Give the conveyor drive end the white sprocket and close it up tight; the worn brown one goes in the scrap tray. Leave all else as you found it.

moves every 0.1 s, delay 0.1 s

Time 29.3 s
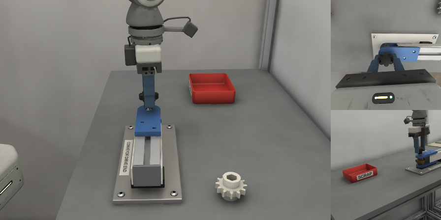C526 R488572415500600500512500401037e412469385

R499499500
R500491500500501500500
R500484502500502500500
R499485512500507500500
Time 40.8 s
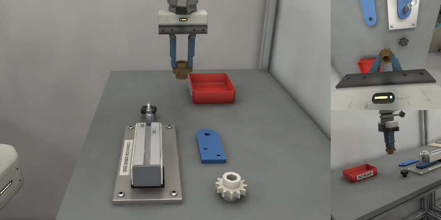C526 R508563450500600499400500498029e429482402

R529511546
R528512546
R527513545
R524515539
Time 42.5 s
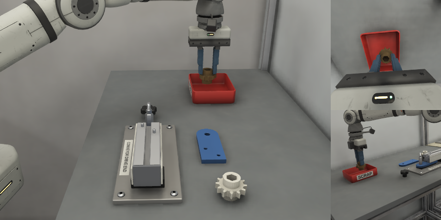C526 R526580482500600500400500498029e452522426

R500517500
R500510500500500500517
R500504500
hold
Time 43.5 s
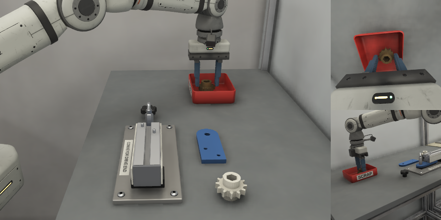C526 R526589482500600500400500498046e452523427

R500479498
R499475488500498500500
R499478475500497500503
R499482461500496500500
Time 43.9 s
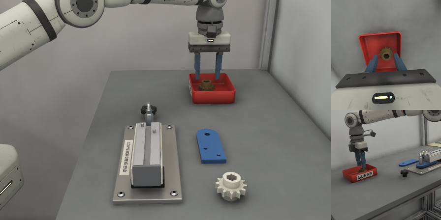C526 R526582480500600500400500496046e451520425

R498487452500496500500
R497492448500496500500
R497495447500495500500
R498496447500495500500
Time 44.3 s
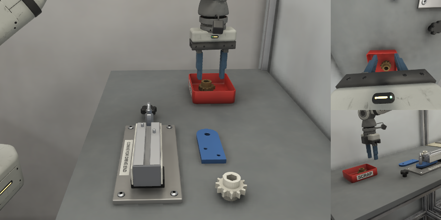C526 R526576460500600500400500490049e447503413

R498496446499496500500
R498497447499496500500
R498497447500495500500
R498497447500495500500
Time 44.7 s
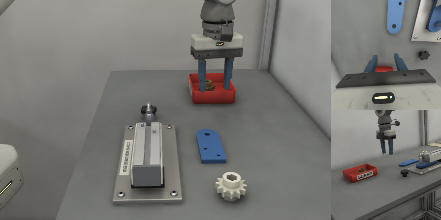C526 R526575437500600500401501484049e443493401

R498497447499496500500
R498497447499496500500
R498498447499495500500
R498497447500495500500
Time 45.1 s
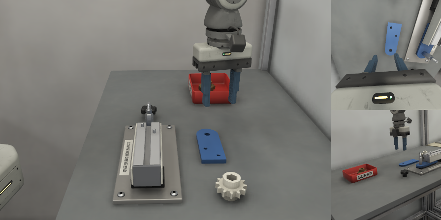C526 R526574414501600500403501477049e440486390

R498497447500496500500
R498499446499496501500
R498500447499495500500
R499503449500495500500
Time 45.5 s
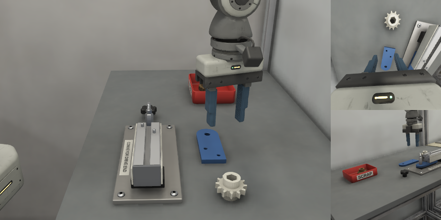C526 R525573390500600500405500470049e439483379

R498506453500496500500
R499514464499497500500
R499518477499498500500
R499518489
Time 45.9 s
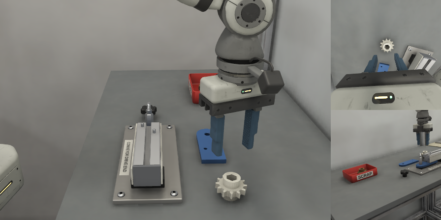C526 R525576371500600501407500464049e439483371

R499514497
R500508500
hold
hold
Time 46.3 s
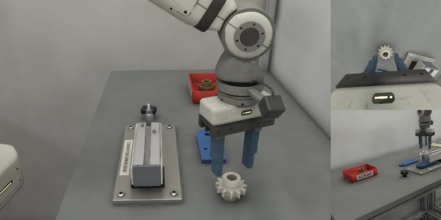C526 R525582368500600500407500463049e441485370

hold
R500508501
R501516501
R501517501
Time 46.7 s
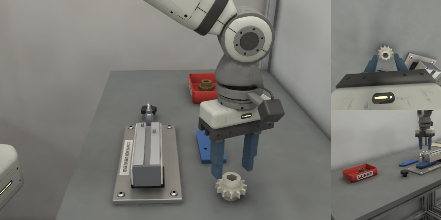C526 R525585368500600500407500463049e441485370

R500512500
R499506500
hold
hold
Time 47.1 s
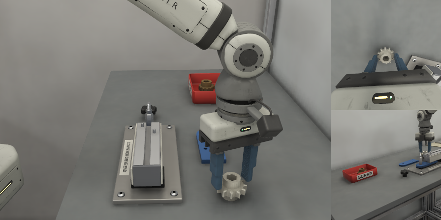C526 R525589368500600500407500463049e443487370

R500499500500500500460
R500500500500500500460
R500500500500500500460
R499500500500500500460
R500500500500500500463
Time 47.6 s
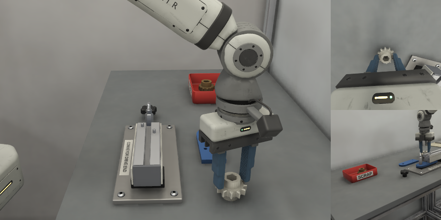C526 R525589368500600500407500463037e443487370

hold
hold
hold
R498489502
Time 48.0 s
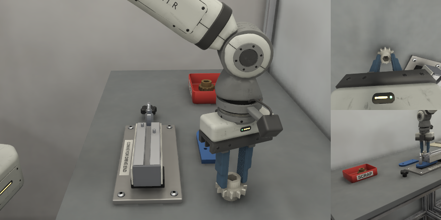C526 R525589368500600500407500463029e443487370

R495478506500502500500
R487470517500505500500
R478469528500507500500
R473472535500508500500
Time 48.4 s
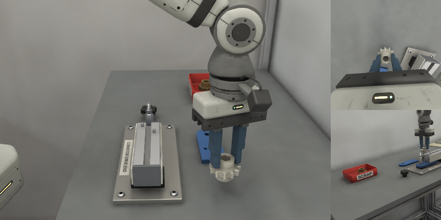C526 R521580373500600500405500468029e439483372

R471475538500508501500
R470478539500508501500
R469480540501508500500
R469481540501508500500
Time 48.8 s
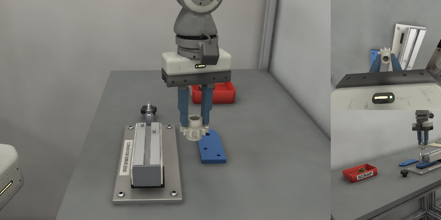C526 R508569389500600499402500480029e425475378

R470481540500508501500
R471483540500508501500
R472486537501507500500
R476492531501506500500
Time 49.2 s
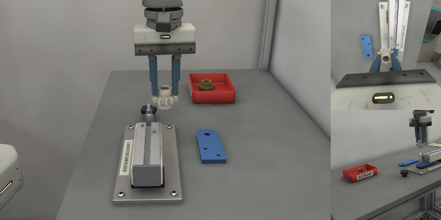C526 R495562406500600499400500492029e413469382

R481497524500505501500
R490504514
R496508505501501500500
R499507501
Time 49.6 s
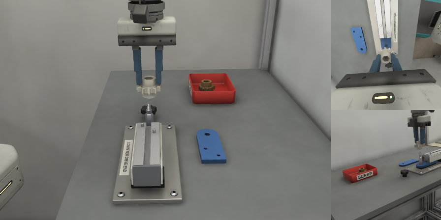C526 R488562415500600499400500497029e408468384

hold
hold
hold
R500507500
R500514500
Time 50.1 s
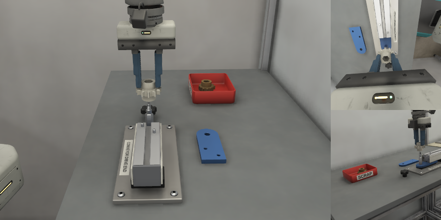C526 R488563415500600500400500498029e408468384

R500518500
R499517500
R500512500
R500508500
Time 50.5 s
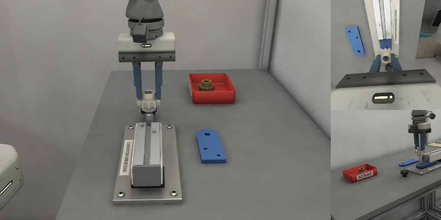C526 R488570415500600500400500498029e411469385

R500506499
R500505500
R500503500
hold
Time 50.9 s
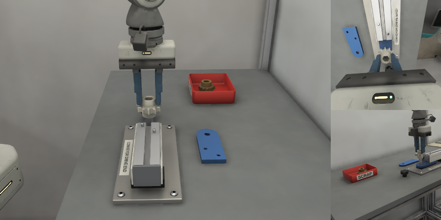C526 R488573415500600500400500498029e412469385

hold
R500507500
R500515500
R500518500
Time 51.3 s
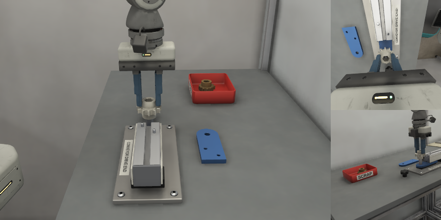C526 R488574415500600500400500498029e412470385

R500516500
R500512500
R500507500
hold
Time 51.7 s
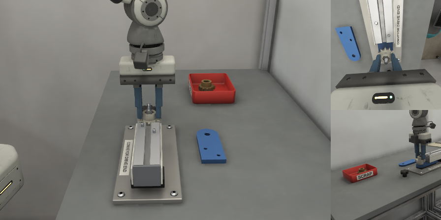C526 R488581415500600500400500498029e416471387

hold
R500501500500500500515
hold
hold
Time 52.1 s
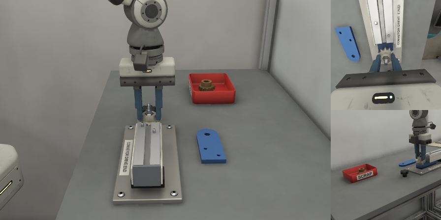C526 R488582415500600500400500498030e416471387

hold
hold
hold
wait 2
R500490500
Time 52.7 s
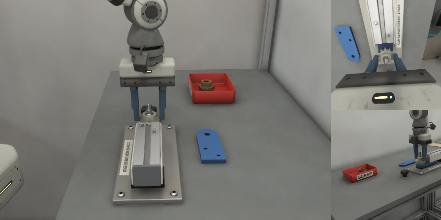C526 R488582415500600500400500498044e416471387

R501479500
R504471499
R511470497500500501522
R525480494
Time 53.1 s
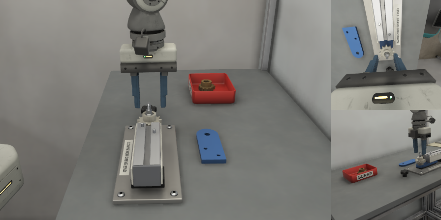C526 R489573414500600500400500498044e413470386

R537493491
R544508489
R545517489
R543524490
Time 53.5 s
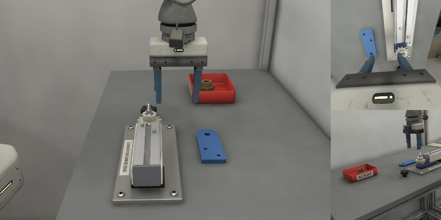C526 R505571411499600500400499498066e422474386

R538527490499500499500
R527529493
R516528496500500499500
R507522498
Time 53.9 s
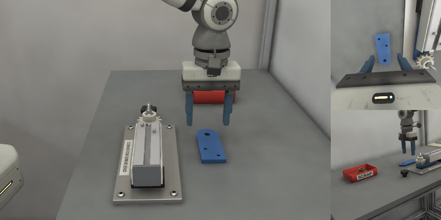C526 R520583408499600500400499498066e438484387

R502515500
R499507500
hold
R500500500
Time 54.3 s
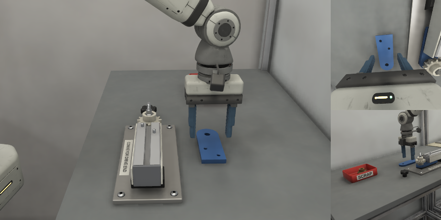C526 R521589407500600500400500498066e441487388

hold
R500502500
R500509500
R500516499
R500517500
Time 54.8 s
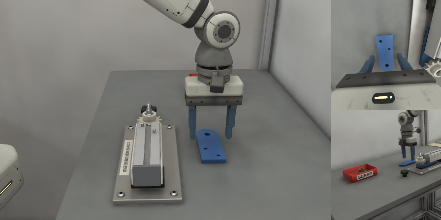C526 R521590407500600500400500498066e442487388

R499513500
R499507500
hold
R500500500
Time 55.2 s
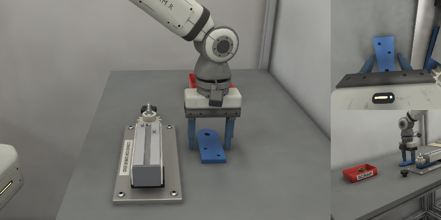C526 R521596407500600500400500498066e444489388

R500500500500500500460
R500500500500500500460
R500500500500500500460
hold
R500499500500500500460
R499499500500500500460
